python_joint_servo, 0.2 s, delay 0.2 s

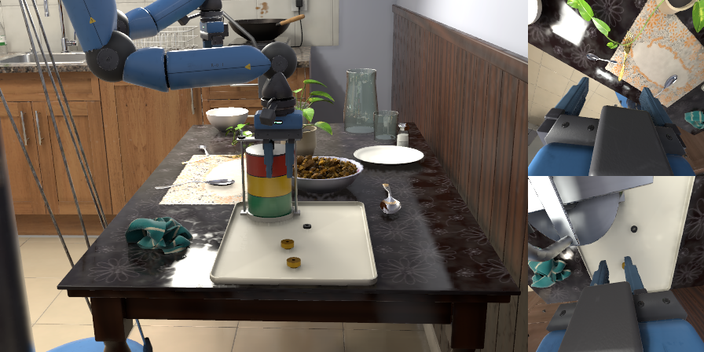R joints 15 9 84 0 -93 -82, 476 -320 140, -1 0 -100, 92 -39 -1, 31. L joints 16 18 96 0 -115 -16, 515 343 281, 0 0 -100, 0 -100 0, 94. Torso joints 834. Base. Camera 45 -1526 525, 30 91 -29, 95 -32 -3
right.servo_j([0.259, 0.152, 1.467, 0.002, -1.625, -1.427])
right.gripper.move(0.031)
left.servo_j([0.286, 0.319, 1.682, 0.000, -2.000, -0.286])
left.gripper.move(0.094)
torso.move(0.834)
base.move(0.000, 0.000, 0.000)

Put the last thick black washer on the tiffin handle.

right.servo_j([0.222, 0.346, 1.016, -0.003, -1.363, -1.390])
